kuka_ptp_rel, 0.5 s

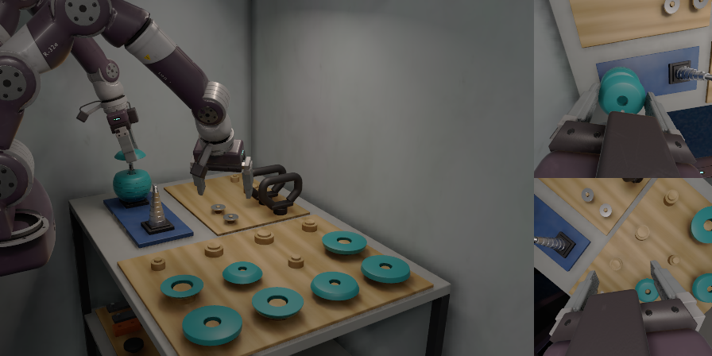R joints 10 13 23 100 37 37 -88, 486 -180 174, 27 32 -91, 76 -64 0, 94. L joints 10 8 14 123 18 24 -46, 405 224 160, 23 -9 -97, -34 -94 0, 82. Torso joints 683. Base. Camera 17 -1146 579, 48 81 -33, 86 -51 1

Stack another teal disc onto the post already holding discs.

L: PTP_REL {A1 0.44, A2 1.53, A3 2.66, A4 0.04, A5 3.57, A6 -3.90, A7 -4.25}
L: GRIP(70.0)
